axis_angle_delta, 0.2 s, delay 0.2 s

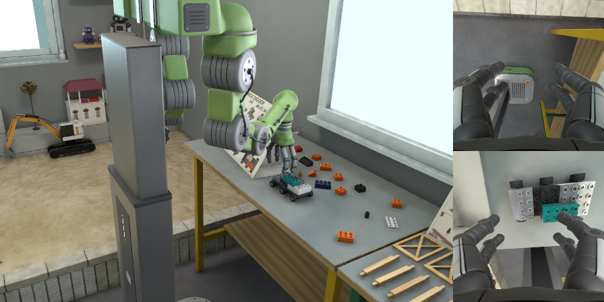R 465 48 106, 0 0 -100, -5 -100 0, 87, tips 18 -52 146, 18 52 146, -18 50 146, -18 -51 146. L 135 554 78, 0 0 -100, 100 2 0, 72, tips 18 44 147, 18 -44 146, -18 -43 147, -18 43 147. Base. Camera -450 -1112 798, 46 79 -40, 87 -49 2

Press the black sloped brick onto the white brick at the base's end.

right position: -0.3 0.0 0.1; rotation: 0.26 -0.96 0.07 0.1; gripper: 8.7; thumb: 0.0 0.0 0.0; index: 0.0 0.0 0.0; middle: 0.0 0.0 0.0; ring: 0.0 0.0 0.0
left position: -0.2 0.1 0.0; gripper: 7.2; thumb: 0.0 0.0 0.0; index: 0.0 0.0 0.0; middle: 0.0 0.0 0.0; ring: 0.0 0.0 0.0
base: 2.2 0.1 0.0
